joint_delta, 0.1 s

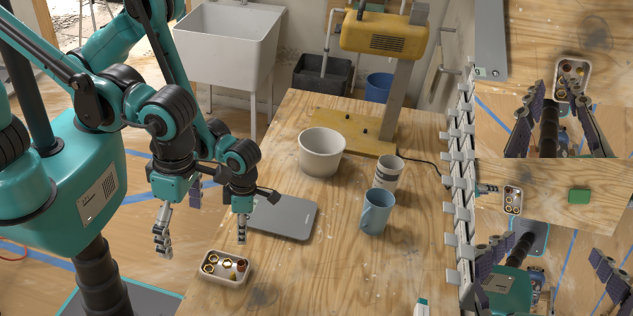R joints 5 10 120 0 90 -5, 474 -219 381, 0 0 -100, 0 -100 0, 116. L joints -18 50 156 0 90 37, 511 27 124, 0 1 -100, 33 -94 -1, 33. Torso joints 365. Camera 739 -682 974, -25 74 -63, 95 33 0

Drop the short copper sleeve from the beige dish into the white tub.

R500500500501500500500 L474571516502499533500
